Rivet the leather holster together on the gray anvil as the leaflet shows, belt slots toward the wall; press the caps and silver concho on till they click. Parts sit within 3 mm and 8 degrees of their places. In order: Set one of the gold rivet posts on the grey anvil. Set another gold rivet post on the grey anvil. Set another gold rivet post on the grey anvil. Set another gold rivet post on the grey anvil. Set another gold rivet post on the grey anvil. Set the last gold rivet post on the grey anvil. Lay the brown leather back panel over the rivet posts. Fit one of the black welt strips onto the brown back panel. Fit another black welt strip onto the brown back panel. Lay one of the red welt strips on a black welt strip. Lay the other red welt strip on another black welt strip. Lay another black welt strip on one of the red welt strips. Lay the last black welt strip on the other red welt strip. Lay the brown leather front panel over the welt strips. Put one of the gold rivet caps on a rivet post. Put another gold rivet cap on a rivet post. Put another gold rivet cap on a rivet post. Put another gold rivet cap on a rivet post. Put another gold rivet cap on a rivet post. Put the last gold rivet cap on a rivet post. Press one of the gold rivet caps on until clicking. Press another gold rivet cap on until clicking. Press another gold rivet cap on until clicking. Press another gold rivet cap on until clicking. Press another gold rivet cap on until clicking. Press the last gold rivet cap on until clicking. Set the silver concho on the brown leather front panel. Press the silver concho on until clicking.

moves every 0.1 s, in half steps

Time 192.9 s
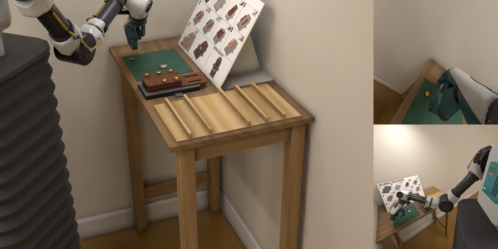C530 R447702744500600500470500595008t518530606i518564608m507543574r490540566l479540559e414661655

R492542510
R498530500
hold
R498504498
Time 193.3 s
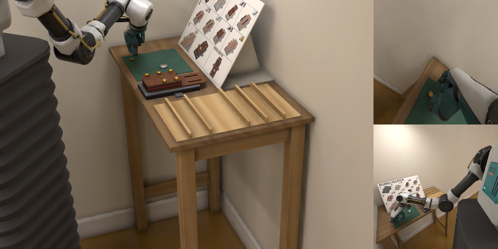C530 R446707744500600500469500595008t518530606i518564608m507543574r490540566l479540559e414661656

hold
hold
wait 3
R497494496
hold
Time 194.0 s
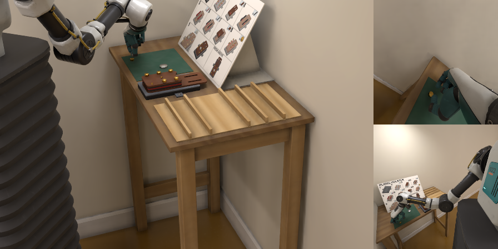C530 R446707744500600500469500595008t518530606i518564608m507543574r490540566l479540559e413661656

hold
hold
R498510500
R498522500
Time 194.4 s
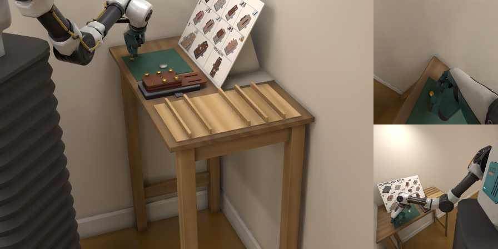C530 R446709744500600500469500595008t518530606i518564608m507543574r490540566l479540559e413661655

R498524500
R498518498
hold
R498502498
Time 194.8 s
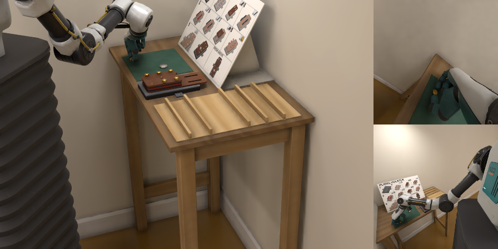C530 R446712744500600500469500595008t518530606i518564608m507543574r490540566l479540559e414661655

R498496500500500500500
hold
hold
R498498498t500505500i500495500
hold
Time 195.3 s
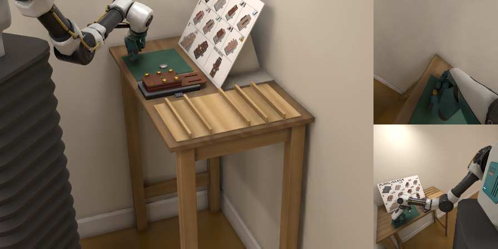C530 R446712744500600500469500595007t518531606i518563608m507543574r490540566l479540559e414661655

Ri501495500
R498498498i501495500
Rt500497500i500499500
Rt500500498i500497498m500500499r500501498l500500499
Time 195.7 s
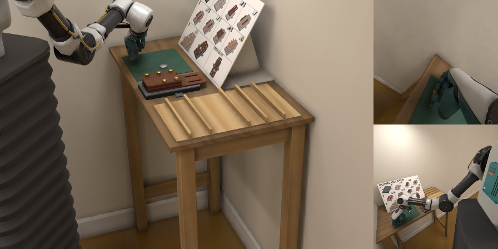C530 R446712744500600500469500595002t518534607i519558608m507543574r490540566l479540559e414661655

Ri500498498m500500497r500500497l500500497
R498496498t500503499i500497499r500500497
R498488500m500500497r500500497l501500498
R498476500m500500497r500500497l501501498
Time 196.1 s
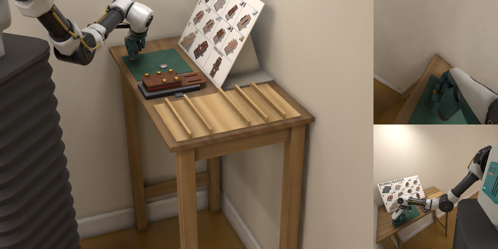C530 R446712744500600500469500595002t517534606i518557608m507544571r490540563l479540556e414661655

R496454501i501496499m500500497l500501498
R497438494500502500500i500497499m500500497r500501498
R505432473500506500500m500500499
R515440445500510500500
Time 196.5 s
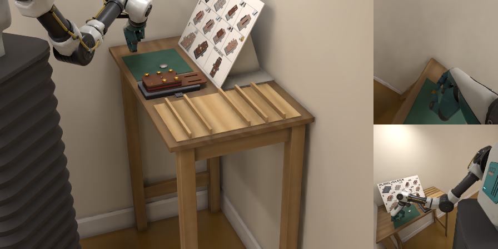C530 R447702742500600500470500596002t517534606i518557608m507544567r490541560l478541554e413662654

R526460414500512500500
R531482397498514500500
R533496389498516500500
R531498389498516502500
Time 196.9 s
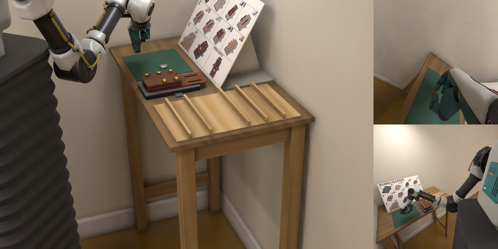C530 R453697724501600500480500598002t517534606i518557608m507544568r490541560l478541554e416670639

R531500387498514502500i501497498
R533500387500514500500i501496498m500500499r500501499
R533498387500516500500
R533498389500516500500
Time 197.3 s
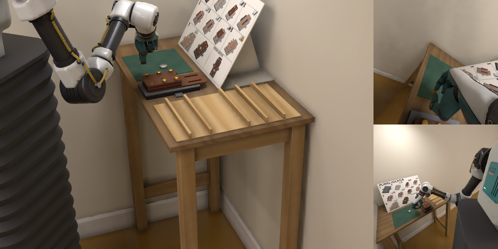C530 R459697701500600500491500600002t517534607i519557608m507544567r490542559l478541554e425674613

R532498391498514500500
R530498393498514500500
R524500408500512500500i500497498
R520502429500510502500m500500501
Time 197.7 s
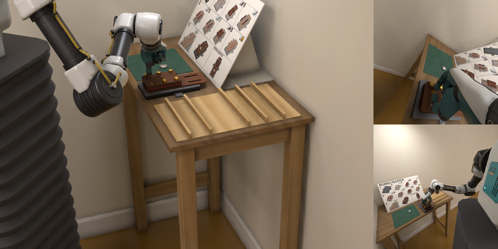C530 R465697680500600500500500600002t517534607i518557608m507544567r490542559l478541554e440662582

R512510455r500500501
R506514477500504500500
hold
hold
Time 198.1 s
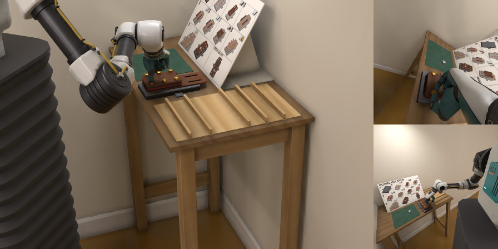C530 R467700673500600501503500600002t517534607i518557608m507544568r490542560l478541554e445654573

hold
R500500500498500500500
hold
R498498502
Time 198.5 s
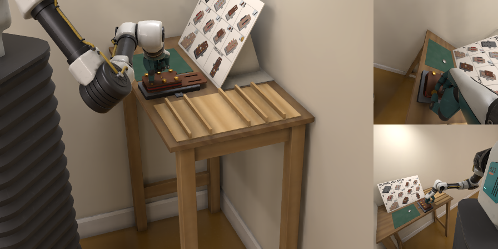C530 R467700673500600500504500600002t517534607i518557608m507544568r490542560l478541554e445654573

hold
hold
R498500502
R499502504
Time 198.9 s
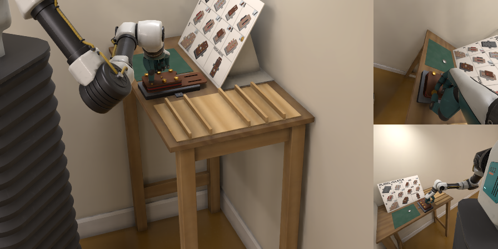C530 R467700673500600500503500600002t517534607i518557608m507544568r490542560l478541554e444655573

R501504504
R499504504
R498504502
R498504502
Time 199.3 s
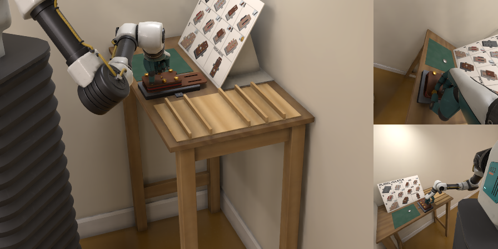C530 R467701674500600500503500600002t517534607i518557608m507544568r490542560l478541554e443656574

hold
hold
hold
hold
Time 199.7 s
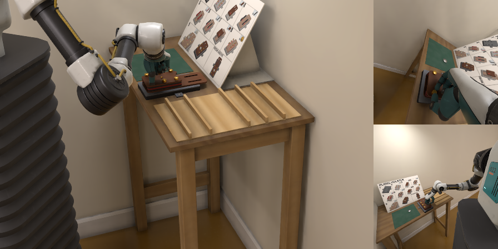C530 R467702674500600500503500600002t517534607i518557608m507544568r490542560l478541554e443657574

hold
R498500502
hold
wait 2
R498500502t500501499i500499499
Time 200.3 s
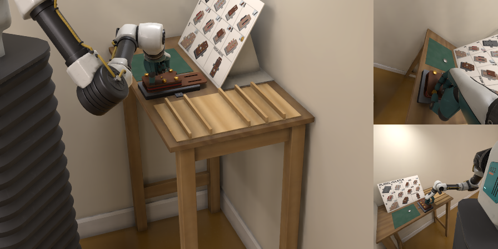C530 R467702674500600500503500600002t517534607i518557608m507544568r490542560l478541554e443657574

Rt500499500i500499500
Rt500498500i500502500
Rt500495501i499504500
Rt500497500i499505500
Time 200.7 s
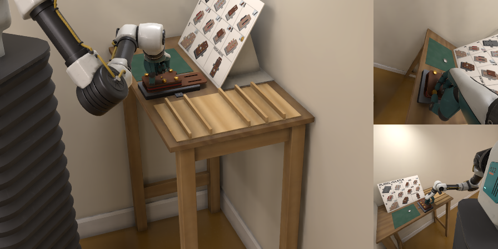C530 R467702674500600500503500600005t517531607i518559608m507544568r490542560l478541554e442657575

Ri499505500m500500503r500500502l500500502
R496490503i500503500m500500505r500498503
R496482503t500501500m499500505r500498503
R498470502r500499503l500500502
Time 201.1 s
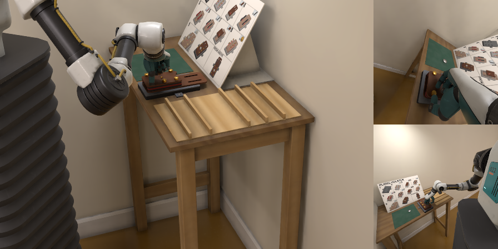C530 R467701674500600500504500600009t517530607i518564608m507543572r490540563l478541556e443656574

R498464502m500500502
R498464502m500500501r500500502
R498474502l500499501
R498484502l501499502
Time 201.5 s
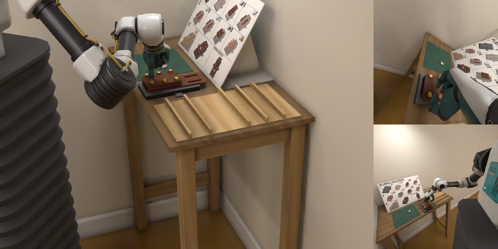C530 R467695674500600500503500600008t517530607i518564608m506543574r490540566l478540558e448651573

hold
hold
hold
Rt504501501i499502501m500500501
Rt524514502i498519509m499500514r500499504l500499501
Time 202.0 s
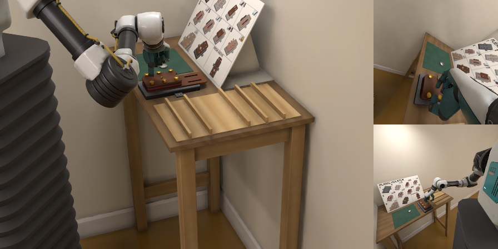C530 R467694674500600500503500600008t518531607i518565608m506543574r490540566l479540560e449651573

Rt542531495i500550507m498529546r498509534l499500516
Rt542547481i504565493m497582544r494550554l492520540
Rt521553470i510555480m499601512r493595531l483564536
Rt497544471i509529481m500573484r494593494l480577510
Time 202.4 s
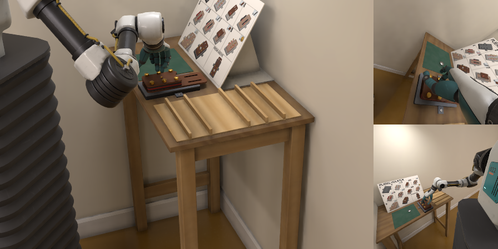C530 R467694674500600500503500600034t569577592i521633607m503619624r484590622l471563602e449651573

Rt486527481i506510491
Rt492510492i501499502m501506495l497519488
Rt497494505i494477520m500479513r501495504l500502497
Rt495478513i490445530m500431515r503451521l503481510
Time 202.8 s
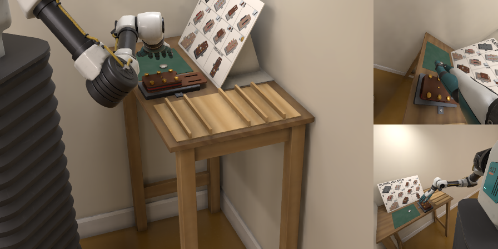C530 R467694674500600500503500600023t558601575i524636605m504642612r482641601l459616592e449651573

Rt484464513i493421522m501405481r506409501l512440506
Rt472456502i498432506m502427454r507413461l517428478
Rt472463494i501462497m502469456r505452451l513449461
Rt482478495i500489498l508484465
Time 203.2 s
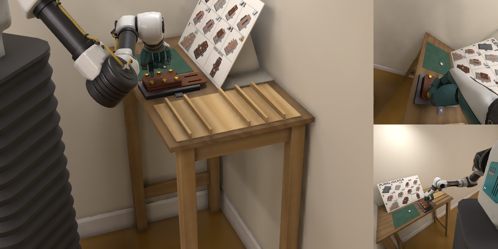C530 R467694674500600500504500600000t531555585i517553626m506545581r490541578l475540576e449651573

Rt491490497i500498499m500499494l503498485
Rt496497498i500496499m500500498r500500494l501500494
R498500500t498498498
R497506496i500497499m500500499
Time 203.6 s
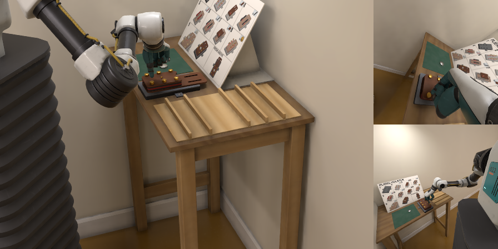C530 R467694674500600500503500600000t522545581i517549625m506544575r490540567l478538560e449650573

R497510496
R498510498
R496510501
R498514498
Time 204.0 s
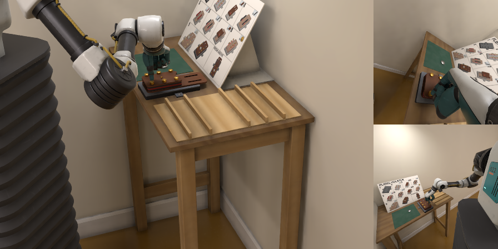C530 R467697673500600500503500600000t521544580i517547624m506544574r490540566l478539560e448652572

R498516498i500498500
R499520496500500500500i500499500
R499524496i500502501
R499526494i499504501
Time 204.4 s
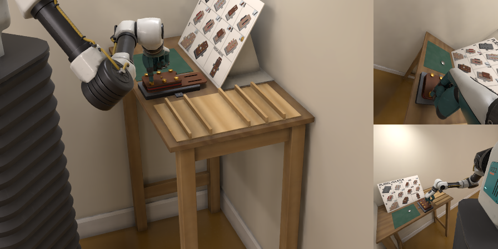C530 R467697674500600502503498600000t521544580i518543623m506544574r490540566l478539560e447652572

R499528492
Ri499507503
Ri498509503
hold
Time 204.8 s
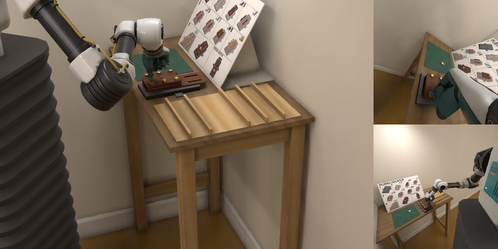C530 R467698674500600502503498600000t521544580i518543623m506544574r490540566l478539560e446652572

Ri499508503
R500524490
R500510490i498510503
R499496494i498511504
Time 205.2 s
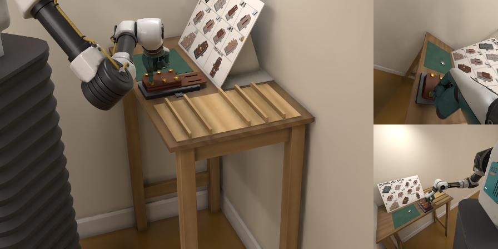C530 R467697673500600501503499600000t521544580i518545623m506544574r490540566l478539560e447651571

R494486513i498511503
R488478535i498510503
R479480556i499503501
R477488563i500497499
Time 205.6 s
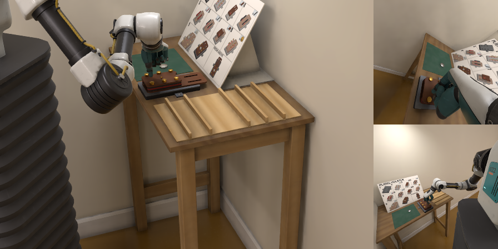C530 R466695678500600500504500600000t521544580i516554626m506544574r490540566l478539560e443659579

R478498559i501495498
R484502547i501496499
R491508528i500498500
R494512513i500498500
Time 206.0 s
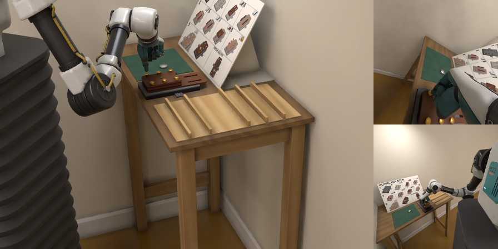C530 R462695688500600500503500600000t521544580i517549625m506544574r490540566l478539560e432670594

R498516500i500499500
R498516498
R497518496
R497522494
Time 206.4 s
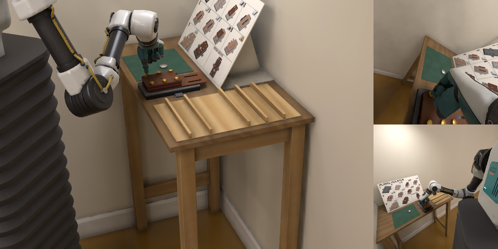C530 R462697688500600501503499600000t521544580i517547624m506544574r490540566l478539560e430671595

R499524494i500501500
R499526492
R498526490i500501500
Ri499503501
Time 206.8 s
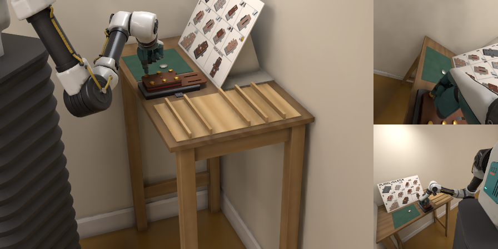C530 R462698689500600502503498600000t521544580i517549624m506544574r490540566l478539560e430671594

Ri499503501
hold
Ri500502501
R499522492
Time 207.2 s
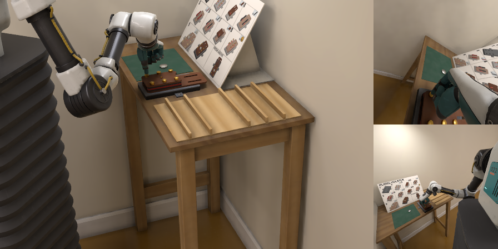C530 R462698688500600502503498600000t521544580i517549625m506544574r490540566l478539560e430670594

R499508492i500501500
R501492494i500498499
R516482501i500497499
R535476512i501492497
